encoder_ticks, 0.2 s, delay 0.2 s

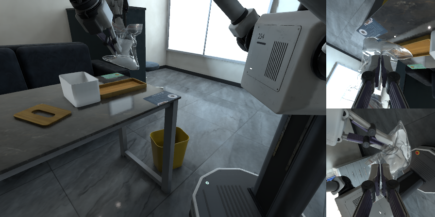R joints 135 -3 64 48 -92 -29, 605 -69 1073, -29 71 -64, 24 -59 -77, 2. L joints 131 -14 60 46 -85 87, 610 -8 1017, -27 -55 -79, 96 -12 -25, 3. Torso joints 540. Camera 479 547 1096, -3 -89 -45, -100 2 4
3578,2019,2780,2592,998,1721,2,3542,1888,2736,2569,1076,3038,3,540

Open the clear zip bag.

3579,2020,2778,2591,995,1723,0,3539,1891,2741,2565,1081,3032,5,540
